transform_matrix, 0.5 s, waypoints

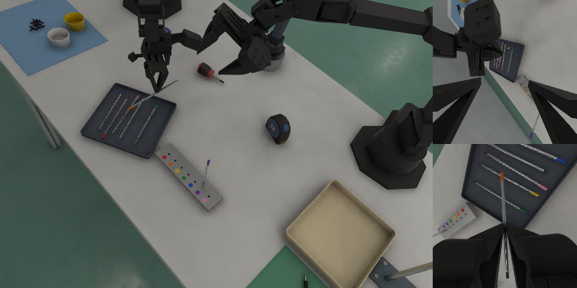R 404 -100 99, 17 25 -95, -58 -75 -30, 4. L 352 14 236, 40 -47 -79, -37 70 -61, 66. Camera 785 295 713, -48 -25 -84, -63 77 14
right matrix: 0.795 -0.583 0.169 0.404 -0.607 -0.755 0.250 -0.100 -0.018 -0.301 -0.953 0.099; gripper: 0.004
left matrix: -0.840 -0.367 0.400 0.352 -0.532 0.703 -0.471 0.014 -0.109 -0.609 -0.786 0.236; gripper: 0.066

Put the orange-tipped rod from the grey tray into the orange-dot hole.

right matrix: 0.239 -0.971 0.001 0.398 -0.903 -0.222 0.368 -0.095 -0.357 -0.089 -0.930 0.105; gripper: 0.000
left matrix: -0.840 -0.367 0.400 0.352 -0.532 0.705 -0.470 0.014 -0.109 -0.607 -0.787 0.236
